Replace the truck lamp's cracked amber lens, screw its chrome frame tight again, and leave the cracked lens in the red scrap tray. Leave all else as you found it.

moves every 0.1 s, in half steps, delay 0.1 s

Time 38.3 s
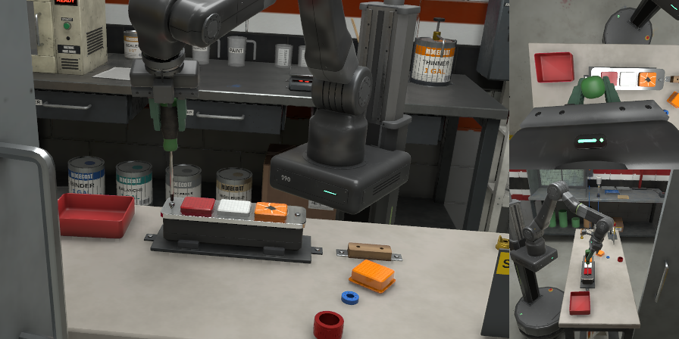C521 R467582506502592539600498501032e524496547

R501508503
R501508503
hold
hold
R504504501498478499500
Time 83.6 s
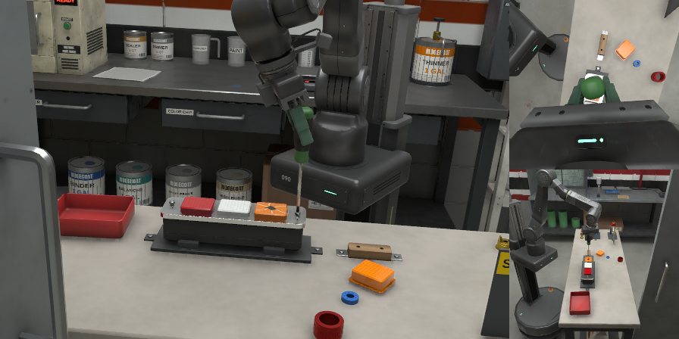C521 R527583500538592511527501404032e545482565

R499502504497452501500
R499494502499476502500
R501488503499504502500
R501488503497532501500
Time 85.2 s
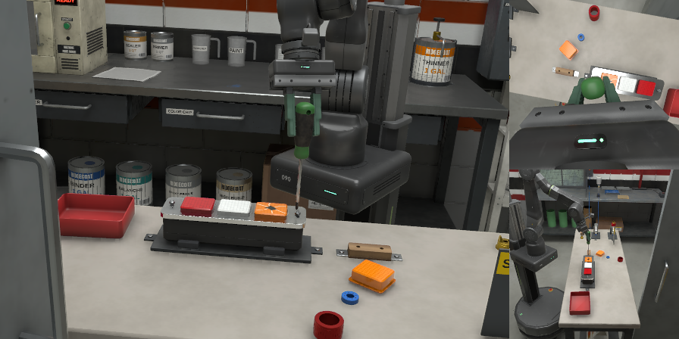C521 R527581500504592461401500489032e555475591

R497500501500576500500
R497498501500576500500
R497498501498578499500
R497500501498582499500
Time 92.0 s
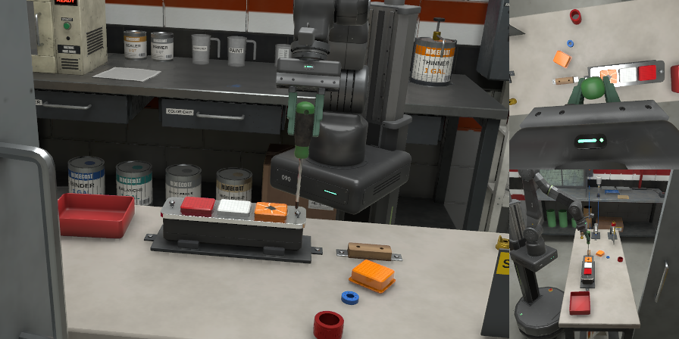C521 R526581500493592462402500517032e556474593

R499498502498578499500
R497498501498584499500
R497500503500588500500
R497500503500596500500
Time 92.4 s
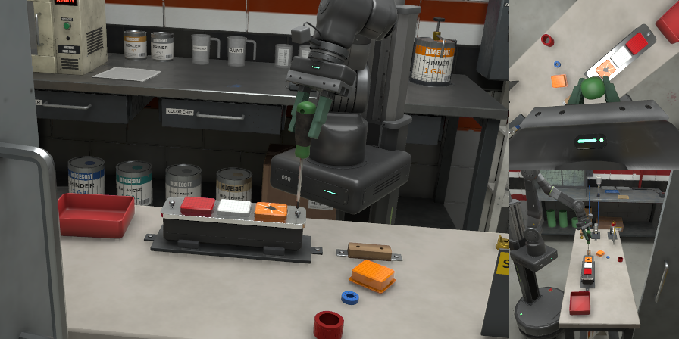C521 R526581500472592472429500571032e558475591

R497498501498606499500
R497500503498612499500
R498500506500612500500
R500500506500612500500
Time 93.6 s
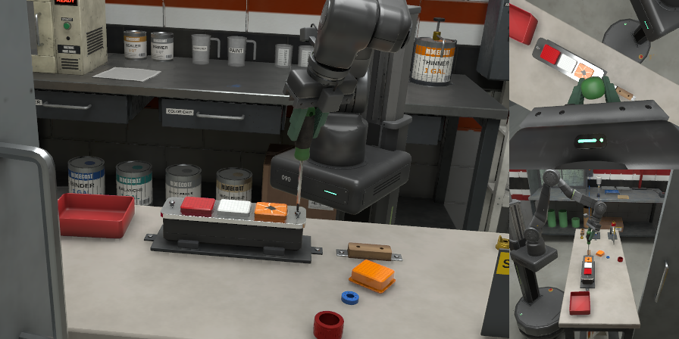C521 R526582501481592535588500547032e556483559

R501508503
R499508502
R499504504500500500500
hold
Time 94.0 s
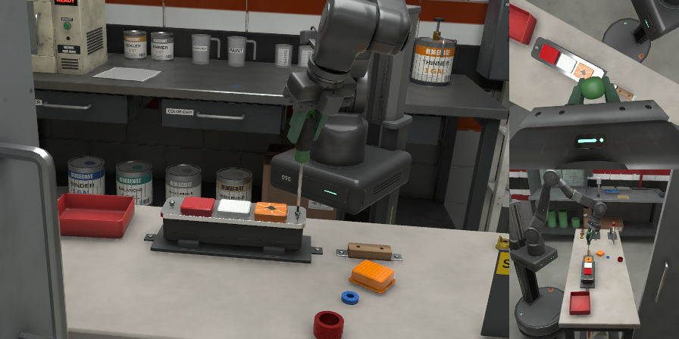C521 R526583501481592535588500547032e556484558

hold
R499504502500478500500
R499506502500454500500
R499506502500432500500
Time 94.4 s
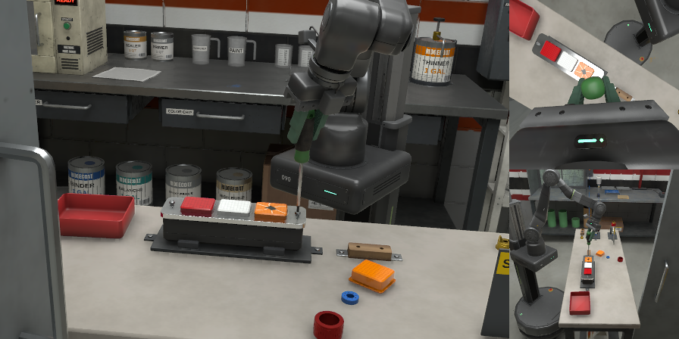C521 R526583501478592533582500557032e556483559

R497504501501414498500
R497504501501402498500
R497506501501394498500
R498506499503390499500
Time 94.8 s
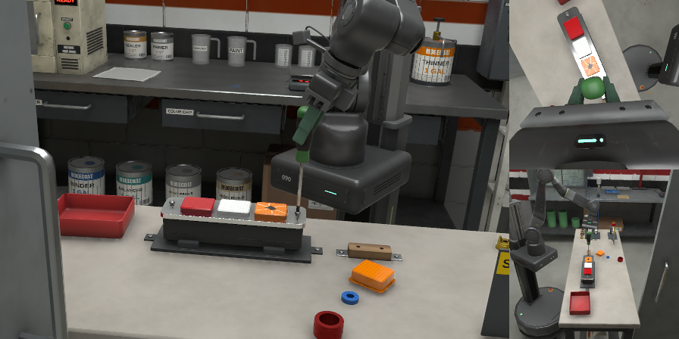C521 R526583501462592511531501595032e559480568

R498506499503390499500
R500506500503390499500
R500506500502392501500
R500506500502402501500
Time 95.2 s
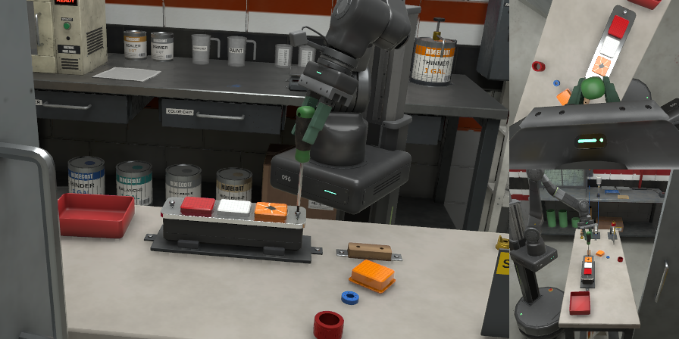C521 R526583500466592480451501587032e559476583

R500506500504414501500
R500506500504418501500
R499506502504422501500
R499506502501424503500
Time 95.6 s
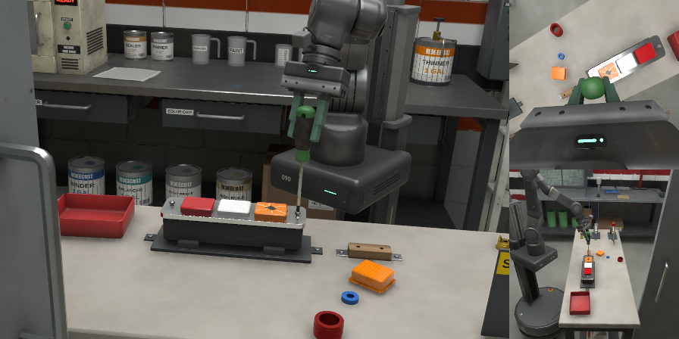C521 R526583500485592463408501540032e557475592

R501506503501424503500
R499506502503422503500
R499506502503422503500
R501506503501416503500
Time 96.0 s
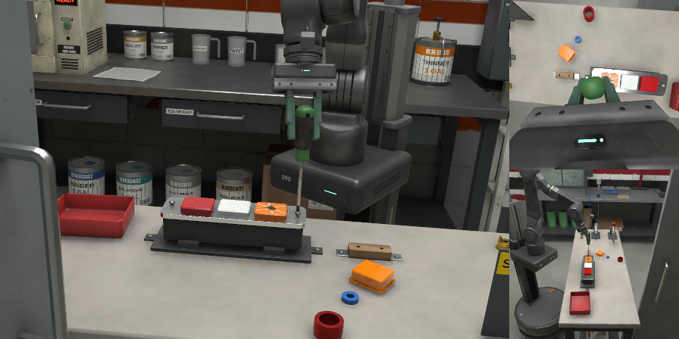C521 R527583500508592461401501483032e555475591

R501506504501408504500
R501506504501400504500
R501506504501394504500
R501506504501392504500
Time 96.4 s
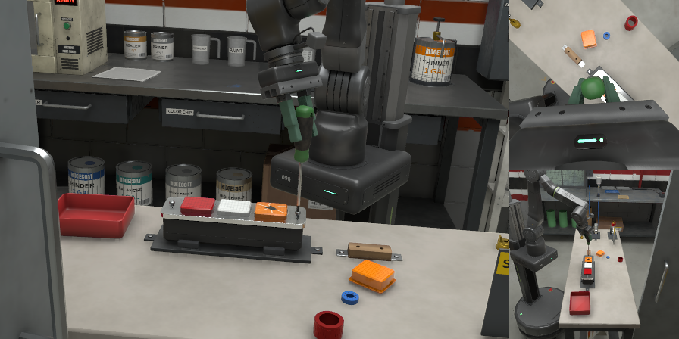C521 R527583500531591475436501423032e550476582

R501506504499390504500
R498506506499394502500
R499506504499400502500
R499506504497412501500
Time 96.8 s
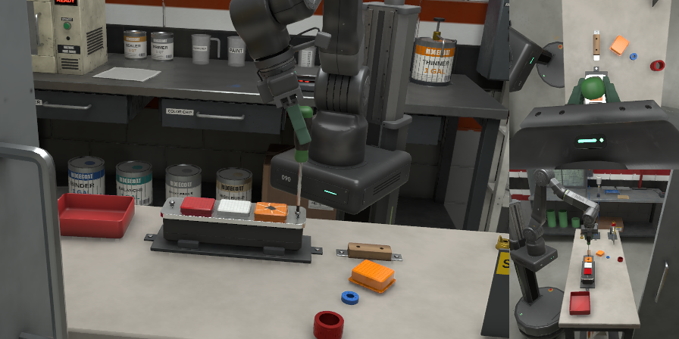C521 R527583500540591505510501400032e545481568

R499506504497430503500
R499502504497452501500
R499494504497476501500
R499488502497504501500
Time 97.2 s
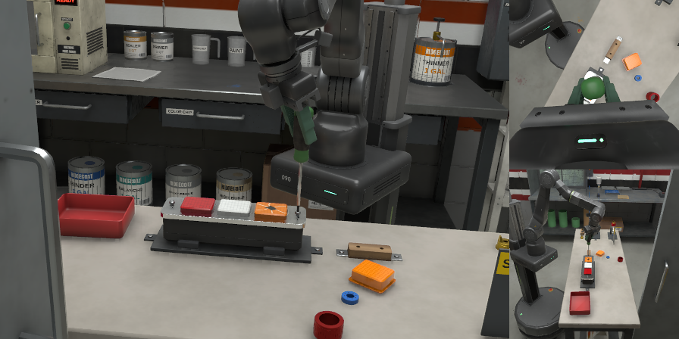C521 R527583501534591521552500415032e545484561

R501488503499532502500
R503492503499556502500
R501496503500576500500
R502498501500592500500
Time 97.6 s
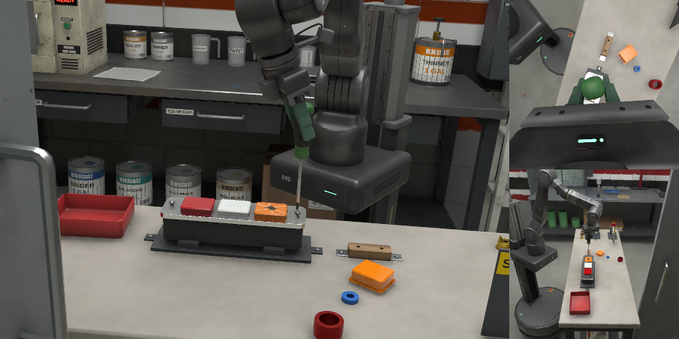C521 R527581501538592510525500403032e545482565

R501498498500602500500
R501496498500608500500
R500498500500612500500
R498498499499610502500
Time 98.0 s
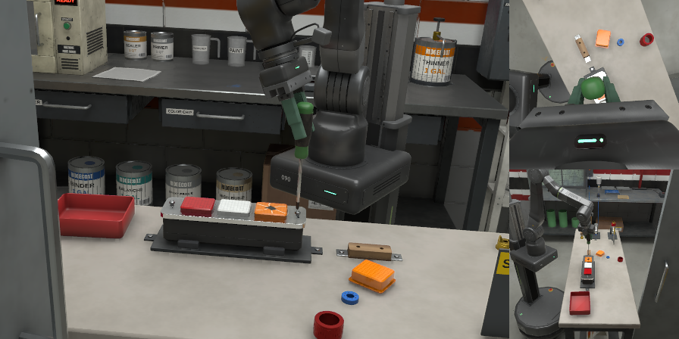C521 R527581500534592480449500414032e548478577

R498498499499604502500
R498498499500596500500
R498498499500588500500
R498498499500582500500
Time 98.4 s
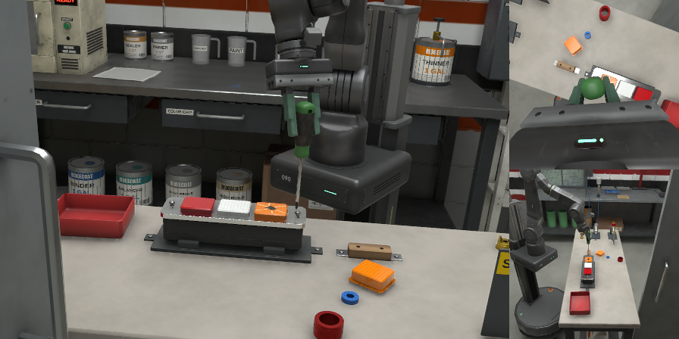C521 R527581500510592462404500474032e554475590

R497500501498578499500
R497500501498578499500
R497500501501578498500
R497500501501580498500
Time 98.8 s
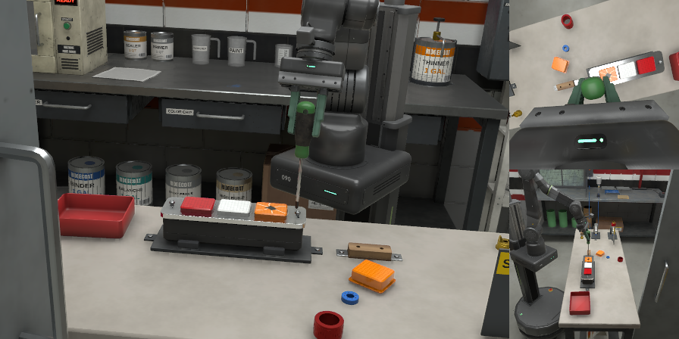C521 R526581500487592463405500532032e557474594

R496500501500584500500
R497498501497590501500
R497498503498598499500
R496498505498606499500
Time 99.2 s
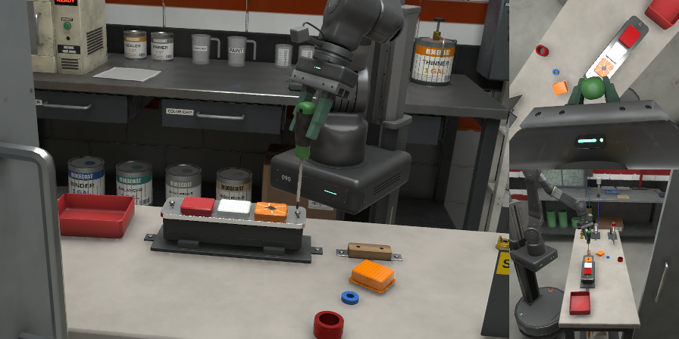C521 R526581500467592478444500583032e558475588

R497500503500612500500
R499500504500614500500
R500500506500612500500
R500500506500610500500
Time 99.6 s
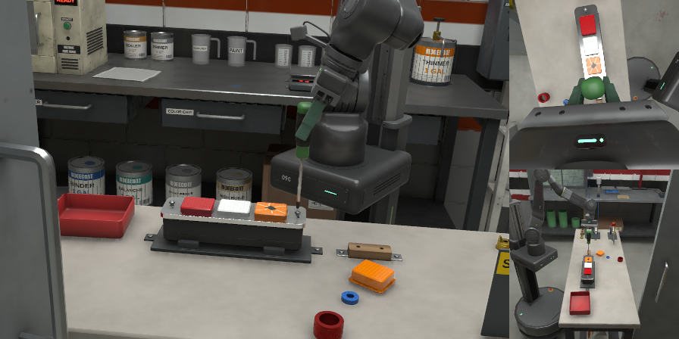C521 R526581500462592510525500597032e559478574

R500500506500598500500
R501498504500582500500
R501498504499560502500
R501500503499540502500
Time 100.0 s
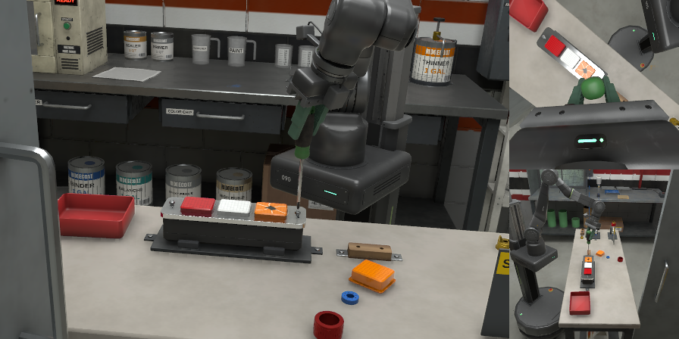C521 R526581501477592532581500559032e557482562

R501504503500522500500
R499506504
R499508504
R501508503
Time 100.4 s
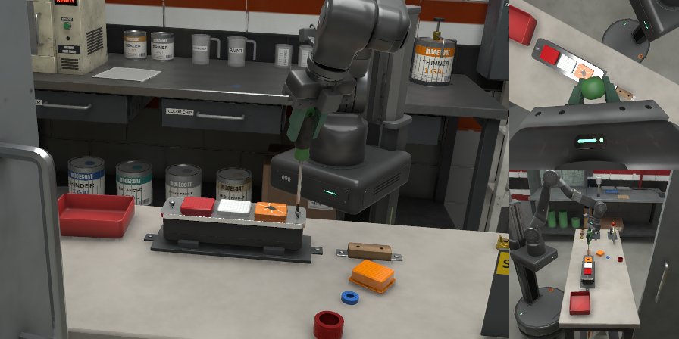C521 R526582501482592535588500547032e556484559

R499506504
hold
hold
R499504502500478500500
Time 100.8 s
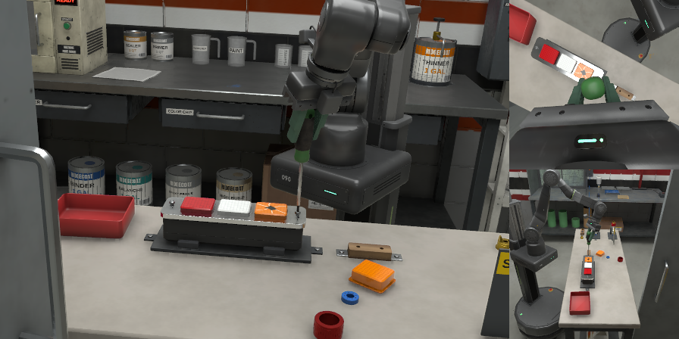C521 R526583501482592535588500547032e556484559

R499504502500452500500
R499504502500430500500
R499504502500416500500
R497504501501402498500
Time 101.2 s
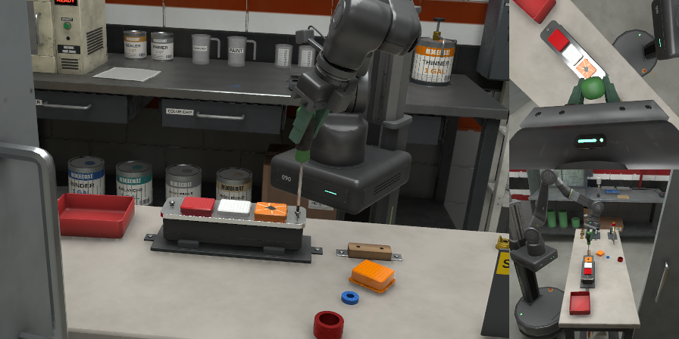C521 R526583501469592525563501577032e558482562

R498504499501394498500
R498504499503392499500
R500506500503390499500
R500506500503390499500
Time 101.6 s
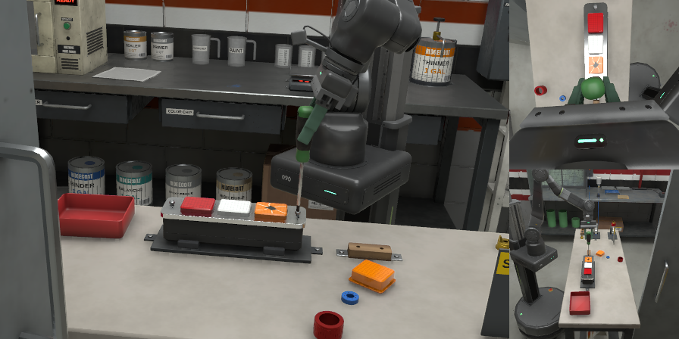C521 R526583500461592496490501600032e559478576

R499506502503392499500
R499506502502400501500
R500506500504410501500
R500506500504416501500
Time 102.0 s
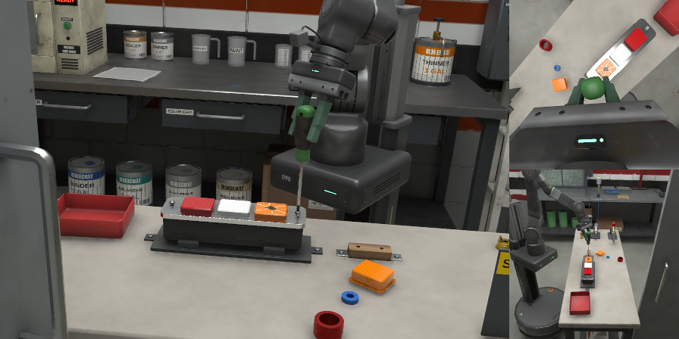C521 R526583500475592468424502565032e558475589

R500506500504420501500
R501506503501424503500
R501506503501424503500
R501506503503422503500
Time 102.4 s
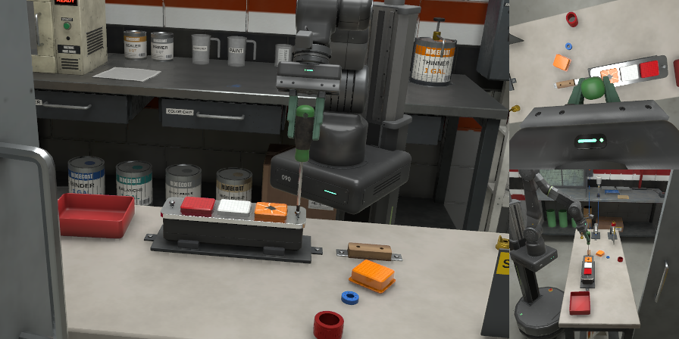C521 R527582500497591460401501511032e556474593

R499506502503422503500
R499506504501416503500
R501506504501406503500
R501506503501398504500
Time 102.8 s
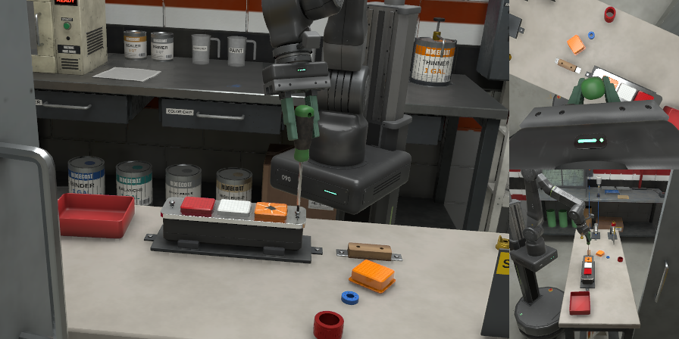C521 R527582500521591465413501452032e553475588

R501506504501394504500
R501506504499392504500
R501506504499390504500
R501506504499394504500
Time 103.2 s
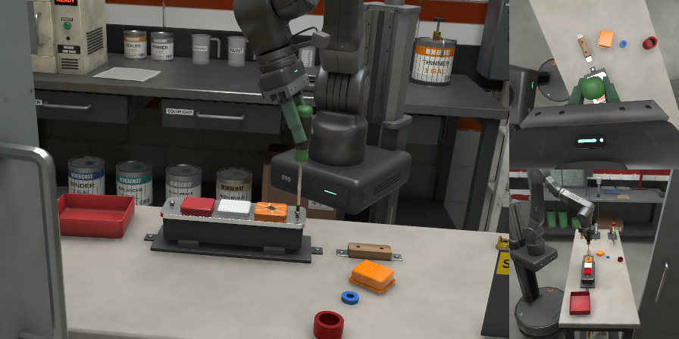C521 R527582500539591490473501404032e547478575

R498506506497402501500
R498506506497414501500
R499506504497432501500
R499500502499454502500
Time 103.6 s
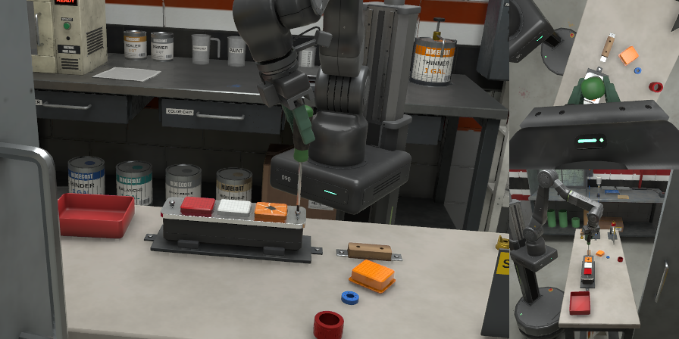C521 R527582501537591517541500409032e545483563

R499492502
R501488504497506501500
R501488504497532501500
R503492503499558502500
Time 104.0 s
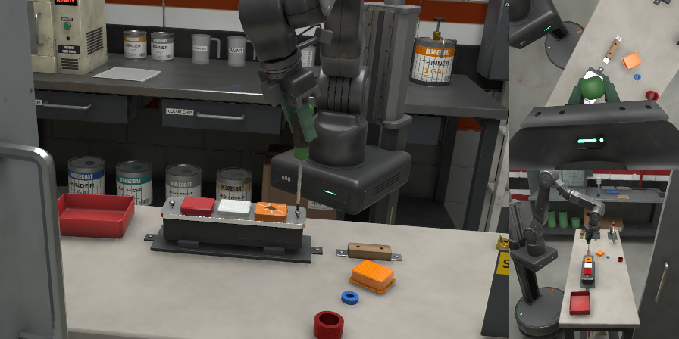C521 R527581501535592519547500412032e545483562

R502496501500578500500
R502498501498594499500
R501498498500604500500
R501498498500610500500
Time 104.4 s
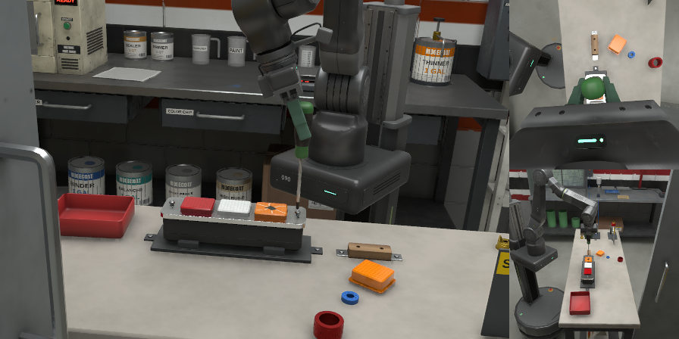C521 R527581500539592494486500401032e546480571

R499498497500612500500
R498498499500608500500
R498498499500602500500
R497498501500596500500
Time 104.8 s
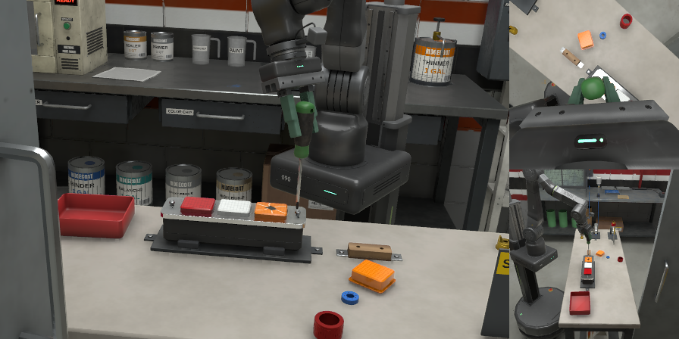C521 R527581500522592468418500443032e551476585

R498498499500588500500
R498498499500580500500
R497500501500578500500
R497500501500578500500
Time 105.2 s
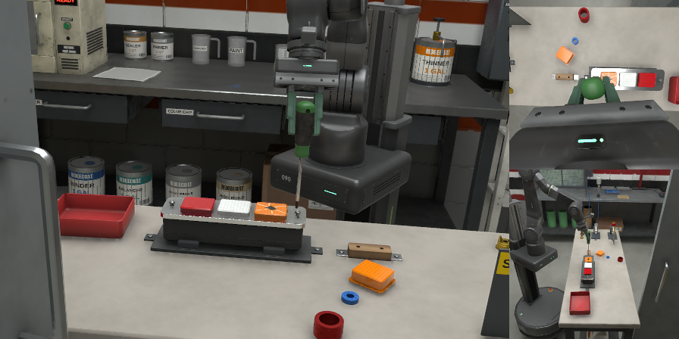C521 R526581500498592461400500504032e556474593

R497500501500578500500
R497500501500580500500
R497498501498586499500
R495498503498590499500
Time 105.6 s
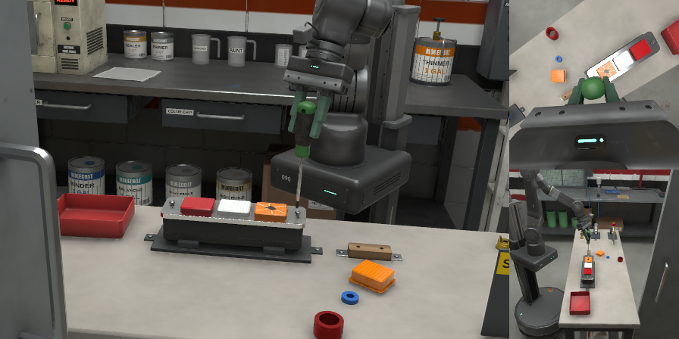C521 R526581500476592469420499560032e557474592

R495500503498598499500
R497500503498608499500
R499500504500612500500
R498500506500614500500
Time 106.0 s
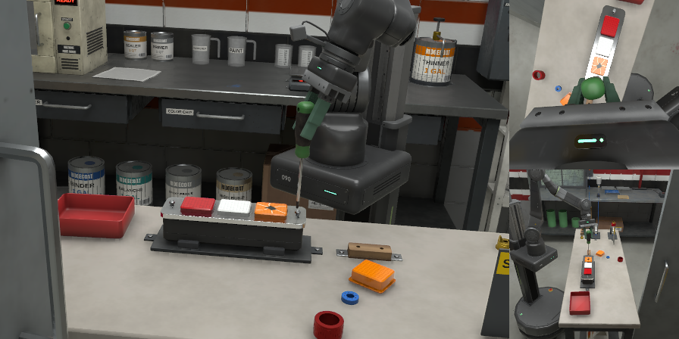C521 R525581500461592494484500599032e559476582

R498498506500612500500
R500498506500610500500
R500500506500596500500
R501500504500578500500
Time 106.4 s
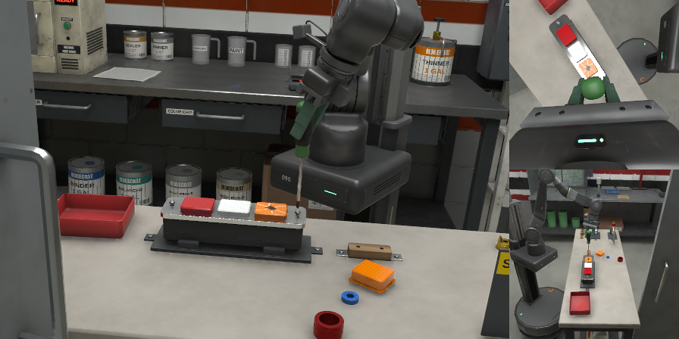C521 R526581501469592525563500578032e559480566

R501500504498558499500
R501500504497540501500
R501502503499520502500
R501506503
